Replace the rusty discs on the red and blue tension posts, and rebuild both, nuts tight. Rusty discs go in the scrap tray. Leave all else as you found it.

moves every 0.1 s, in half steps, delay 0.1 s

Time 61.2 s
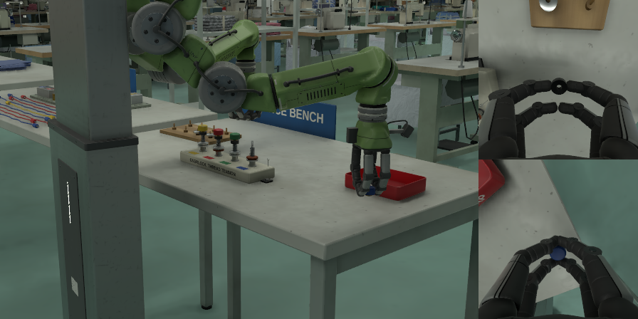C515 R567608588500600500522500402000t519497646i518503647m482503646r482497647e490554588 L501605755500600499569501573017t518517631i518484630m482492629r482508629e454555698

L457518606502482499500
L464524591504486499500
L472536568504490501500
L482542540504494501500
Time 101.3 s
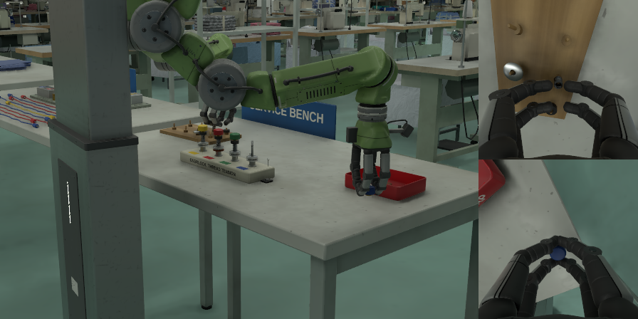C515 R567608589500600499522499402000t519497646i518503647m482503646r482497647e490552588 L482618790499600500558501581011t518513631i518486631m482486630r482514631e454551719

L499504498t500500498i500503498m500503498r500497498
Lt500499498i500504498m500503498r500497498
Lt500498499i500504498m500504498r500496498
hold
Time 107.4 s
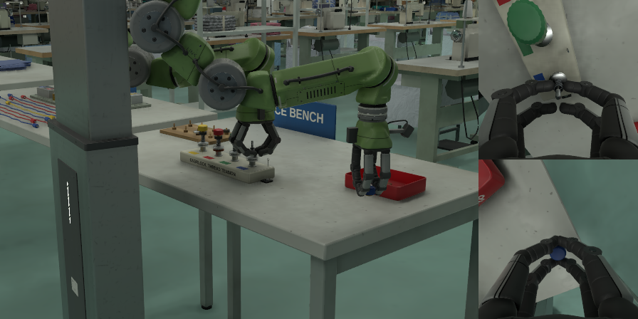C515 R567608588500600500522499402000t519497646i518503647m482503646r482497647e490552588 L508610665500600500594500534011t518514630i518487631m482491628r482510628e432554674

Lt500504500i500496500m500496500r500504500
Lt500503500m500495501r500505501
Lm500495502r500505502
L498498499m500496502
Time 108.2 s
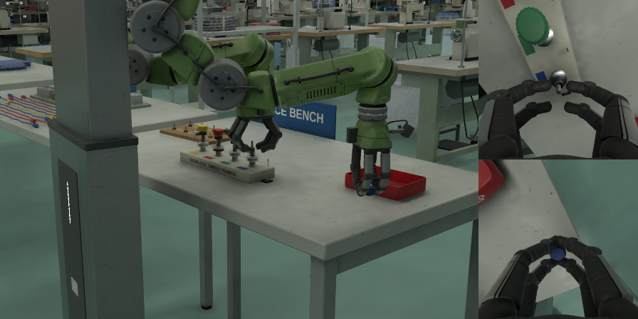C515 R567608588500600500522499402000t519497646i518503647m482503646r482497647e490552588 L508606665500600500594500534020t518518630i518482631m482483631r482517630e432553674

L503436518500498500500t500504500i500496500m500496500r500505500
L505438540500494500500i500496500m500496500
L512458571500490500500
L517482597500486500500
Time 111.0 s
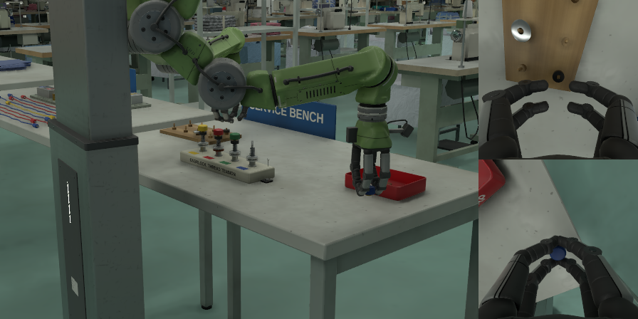C515 R567608589500600499522499402000t519497646i518503647m482503646r482497647e490552588 L492611779500600500558500581028t518522630i518478631m482478631r482522630e456551711

hold
hold
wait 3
L499512496
L499526496
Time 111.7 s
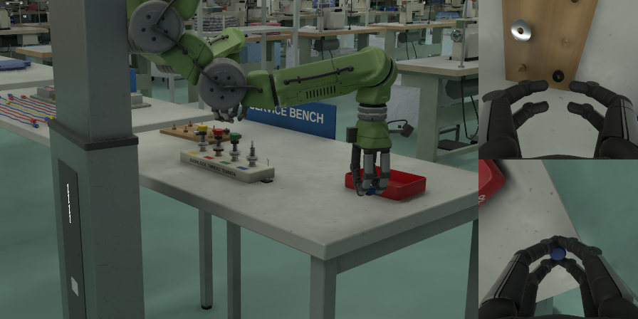C515 R567608589500600499522499402000t519497646i518503647m482503646r482497647e490552588 L492612779500600500558500581028t518522630i518478631m482478631r482522630e456552711

L499538496
L499542498t500496500i500503500m500503500r500497500
L499536498t500493500i500505500m500509500r500492500
L499524498t500494500i500505500m500507500r500490500
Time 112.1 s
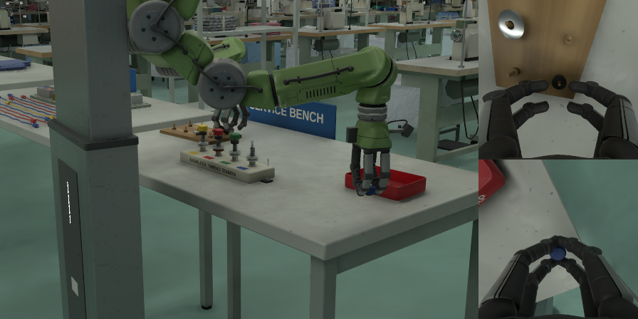C515 R567608589500600499522499402000t519497646i518503647m482503646r482497647e490552588 L492620779500600500558500581022t518519630i518480631m482481631r482520630e456554711

L498510499i500505500m500505500r500495500
Lt500503500i500501500m500504500r500495500
L499500498t500501499i500503498m500503498r500499499
L499500498t500499498i500504497m500503497r500498498
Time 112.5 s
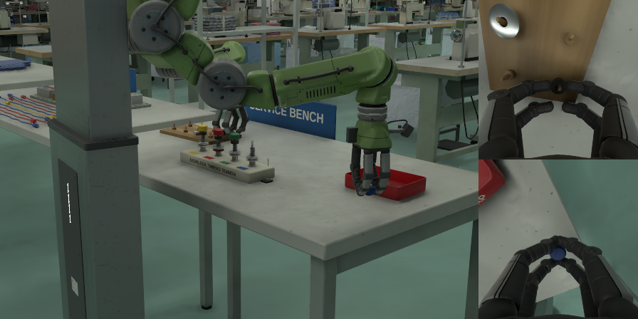C515 R567608589500600499522499402000t519497646i518503647m482503646r482497647e490552588 L492622779500600500558500581019t518518630i518483631m482487631r482513630e456554711

Lt500496499i500505498m500504498r500497498
hold
hold
L499494498
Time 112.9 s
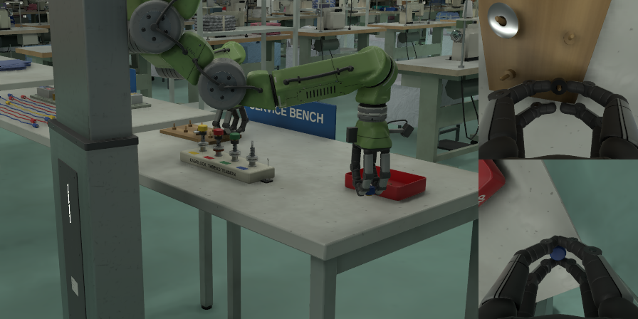C515 R567608589500600499522499402000t519497646i518503647m482503646r482497647e490552588 L492622779500600500558500581017t518517630i518484630m482491628r482510628e456554711

L499488498
L498476499
L499462496
L505448482
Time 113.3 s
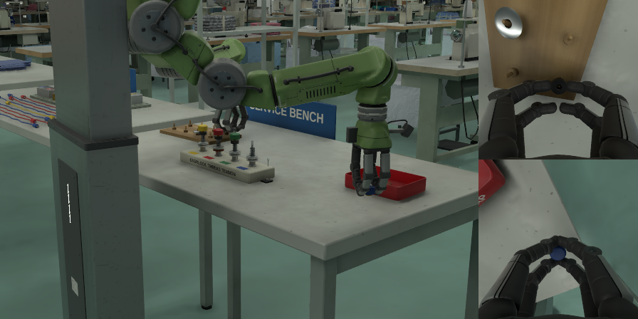C515 R567608589500600499522499402000t519497646i518503647m482503646r482497647e490552588 L492617779500600500558500581017t518517630i518484630m482491628r482510628e456553710

L517440464500504500500
L529448435498510501500
L539462412498514501500
L546474399498516501500
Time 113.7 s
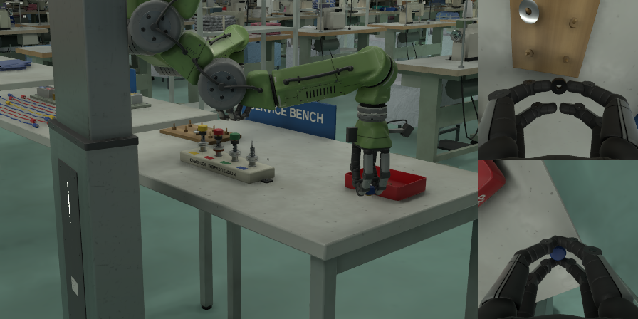C515 R567608589500600499522499402000t519497646i518503647m482503646r482497647e490552588 L498607767500600501563500578017t518517630i518484630m482491628r482510628e455552703

L548480399498516501500
L548482399498516499500
L546482399498516499500
L546482399498516501500
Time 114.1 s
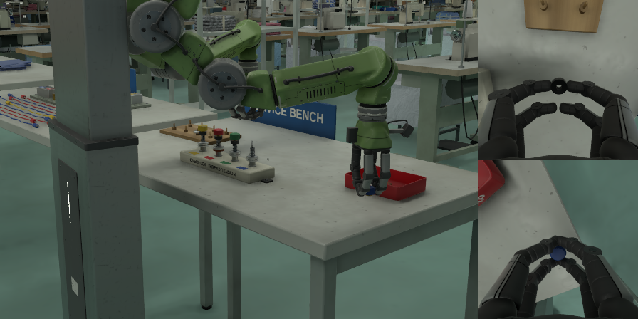C515 R567608588500600499522499402000t519497646i518503647m482503646r482497647e490552588 L506603749500600501570499571017t518517630i518484630m482491628r482510628e454552694

L546480398498516501500
L541480397498516501500
L537480396498516499500
L528482392498518499500
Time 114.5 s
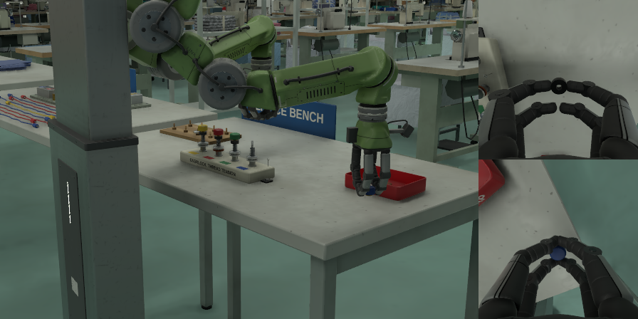C515 R567608588500600499522499402000t519497646i518503647m482503646r482497647e490552588 L516599725500600501579500561017t518517630i518484630m482491628r482510628e453551684

L517482391498518501500
L502480389498516501500
L489480389498516499500
L479482390498516501500
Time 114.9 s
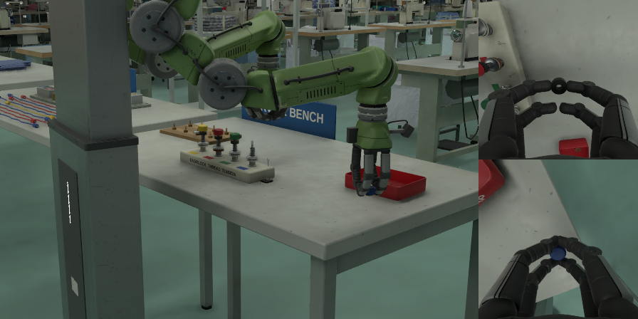C515 R567608588500600499522499402000t519497646i518503647m482503646r482497647e490552588 L518595706500600501585499553017t518517630i518484630m482491628r482510628e449549679

L473486391498516501500
L473490389498516501500
L473494389498516501500
L473500391498516501500
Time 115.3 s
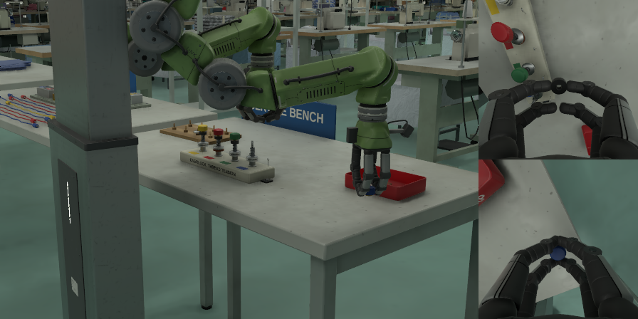C515 R567608588500600499522499402000t519497646i518503647m482503646r482497647e490552588 L513592683501600501590499543017t518517630i518484630m482491628r482510628e439547674

L473508399496516501500
L481526426496512501500
L487544456498506501500
L494544479
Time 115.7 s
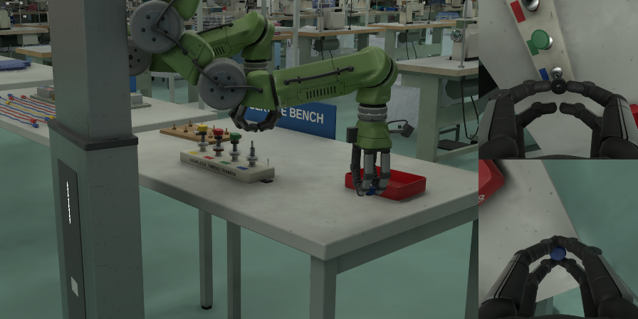C515 R567608588500600500522499402000t519497646i518503647m482503646r482497647e490552588 L508597665500600501594500534017t518517630i518484630m482491628r482510628e433548674

L496532495
L498518501
hold
hold
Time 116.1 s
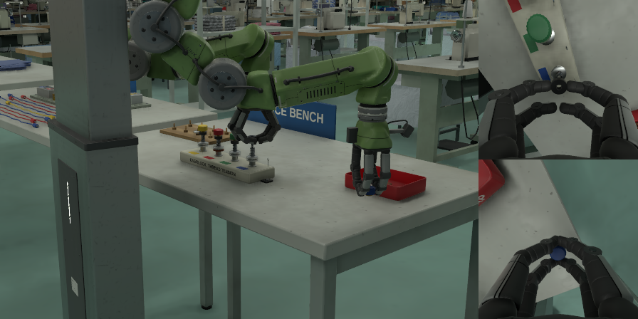C515 R567608588500600500522499402000t519497646i518503647m482503646r482497647e490552588 L508602664500600500594500534017t518517630i518484630m482491628r482510628e433550674

hold
hold
hold
L496500501
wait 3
L500502500
L500504500
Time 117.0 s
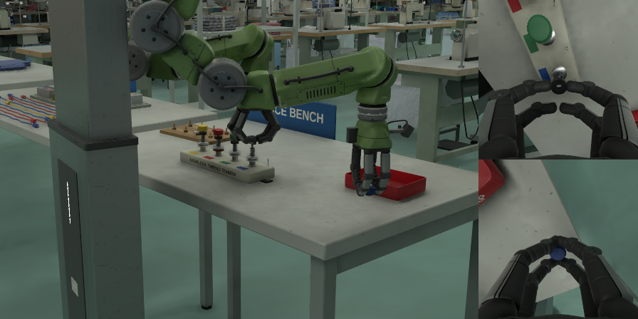C515 R567608588500600500522499402000t519497646i518503647m482503646r482497647e490552588 L508602664500600500594500534017t518517630i518484630m482491628r482510628e432550674

L500506500
L498506501
L498508501
L498510501i500503499
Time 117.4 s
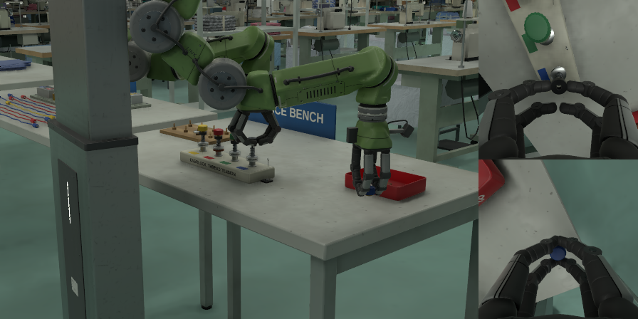C515 R567608588500600500522499402000t519497646i518503647m482503646r482497647e490552588 L508603664500600500594500534017t518517630i518484630m482491628r482510628e432550674

L498518501t500499500i500501500
L498524499t500501500i500499500m500499500r500501500
L498518499t500502500i500499500m500498500r500502500
Lt500502499i500498499m500497500r500503500
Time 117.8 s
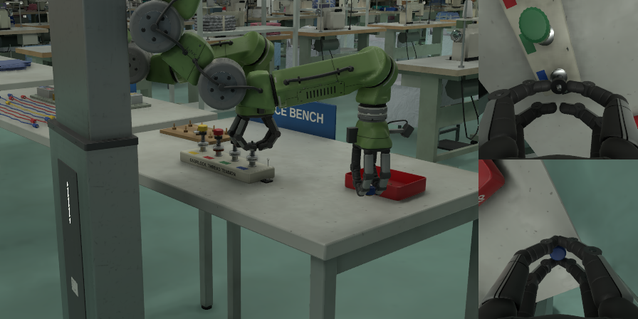C515 R567608588500600500522499402000t519497646i518503647m482503646r482497647e490552588 L508607664500600500594500534018t518517631i518483631m482491628r482510628e432552674

Lt500503500i500497500m500497500r500503500
Lt500505500i500495500m500492501r500508501
Lt500503500i500497500m500491501r500508501
Lt500501500i500498500m500492501r500507501
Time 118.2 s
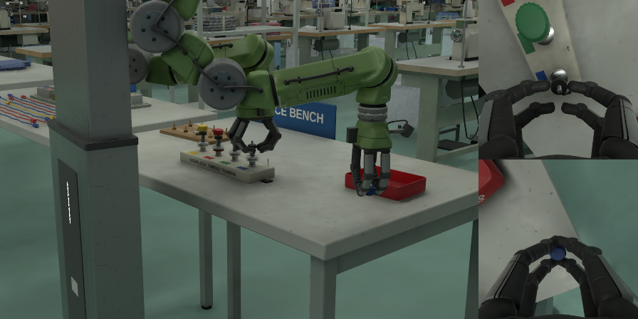C515 R567608588500600500522499402000t519497646i518503647m482503646r482497647e490552588 L508608664500600500594500534025t518521630i518480631m482487629r482514629e432552674

Lm500495501r500504501
R499498502500498500500 L500498500r500503501
R500488515502494499500 L500490500
R504476530502490499500 L498478501
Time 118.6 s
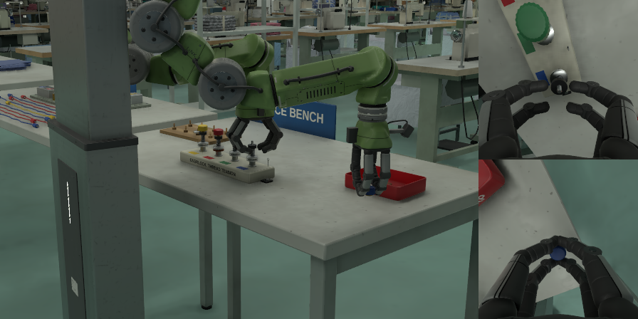C515 R567608589500600500523500403000t519497646i518503647m482503646r482497647e490552588 L508607664500600500594500534028t518522630i518478631m482479630r482521630e432552674

R509472560500482500500 L496466501
R514472587500474500500 L499454502
R517474605500468500500 L501446518500498500500
R517476610500466500500 L506444542500494500500
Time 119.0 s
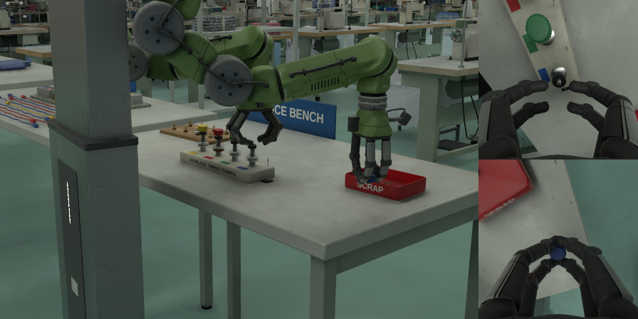C515 R569603603500600500537500407000t519497646i518503647m482503646r482497647e495550590 L508599664501600500594499534028t518522630i518478631m482479630r482522630e433548674

R502476610502464499500r500503498 L511460574501490502500
R482474605502462499500i500497498 L517480597501486502500
R457474597502462499500i500496498r500504498 L518494607500482500500
R438474588502462501500t499503499i500495498m500495498r500505498 L517500610500482500500
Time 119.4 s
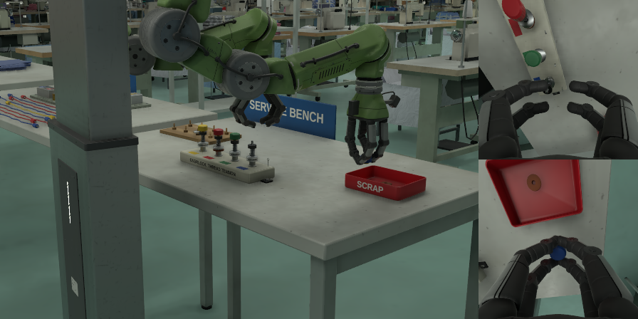C515 R569598625500600499560499420000t519497647i518503646m482503646r482497646e499547595 L512593681500600500591500541028t518522630i518478631m482479630r482522630e437546674

R418476577502460501500t499504498i500494497m500495497r500506497 L515502612502482499500
R409476568502462499500 L517502612502482499500
R403478561500464500500t499503498i500495498m500496498r500505498 L515504612502482499500
R402478557501464502500t499505498i500492497m500493497r500508497 L511506611502482499500
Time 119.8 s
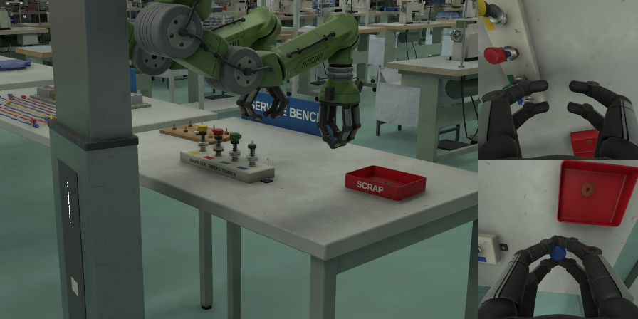C515 R552593642501600500580499439000t519497646i518503646m482503646r482497646e492545594 L516593704500600499585501553028t518522630i518478631m482479630r482522630e447547678

R401480555501464502500t499506497i500491496m500491496r500509496 L494506610504482499500
R399482556501464502500m500492496 L474506605504482499500
R397486556501464502500t499504498i500494497m500494498r500506497 L451508597502480499500
R397490554501462502500t499505498i500493497m500494497r500507497 L434508590502480499500
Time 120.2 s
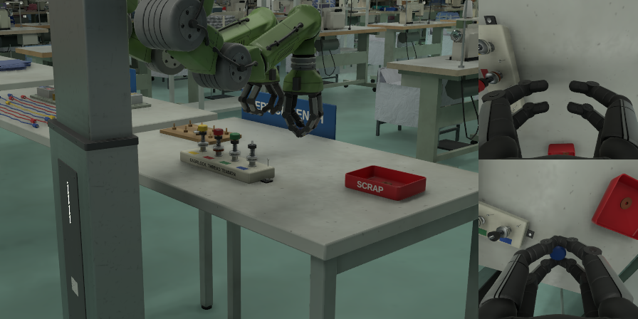C515 R532589654501600499593499462000t519497646i518503646m482503646r482497647e488543592 L513594727500600499577501564028t518522630i518478631m482479630r482522630e451547684

R399494556501462502500m500493497 L424508582502480499500
R405500552501462502500 L420506577502482499500
R423516543502470501500t499504498i500494497m500495498r500506497 L418506569502482501500
R444530530503478503500t499503498i500495497m500496498r500505497 L419506565502482501500
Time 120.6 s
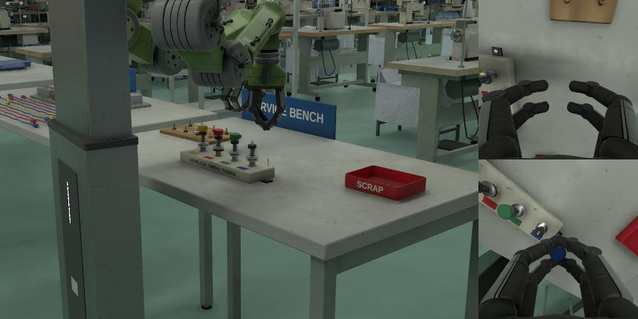C515 R512588665501600499599499489000t519497647i518503647m482503646r482497647e488543595 L498596744501600499567500574028t518522630i518478631m482479630r482522630e448549688

R471534515501488504500 L428504554502484501500
R488528503t499505497i500492496m500493496r500508496 L439504542502488501500
R499516498t499507497i500490495m500490495r500510495 L456502527502492501500
R499506498502500499500m500491496 L469500517
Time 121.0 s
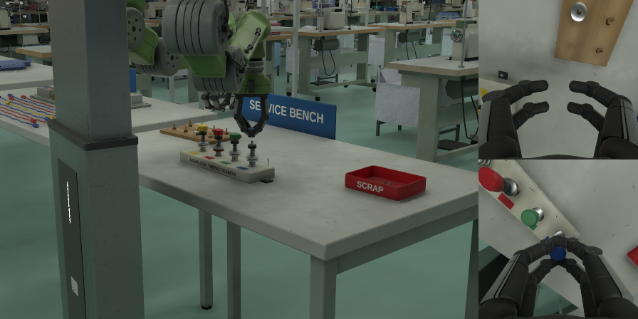C515 R506595669500600499600500496000t519496646i518503646m482503646r482497646e488546596 L485597754500600499560500580028t518522630i518478631m482479630r482522630e446549689

L483498507500498500500
Rt499506497i500492496m500492496r500509496 L494498500500498500500
Rt499505498i500492497m500493497r500508497
L501500498
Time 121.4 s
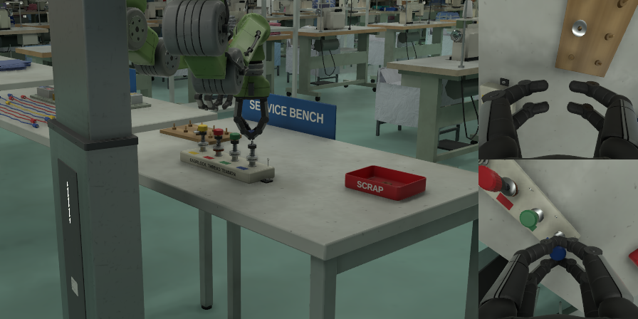C515 R506595669500600500600500496000t519497646i518503646m482503646r482497646e488547595 L481597757500600500558500582028t518522630i518478631m482479630r482522630e445550690

hold
R499498496t499504499i500495498m500495498r500505498
Rt499503499i500496498m500496499
Rt499502499i500497499m500497499r500503499 L501498496
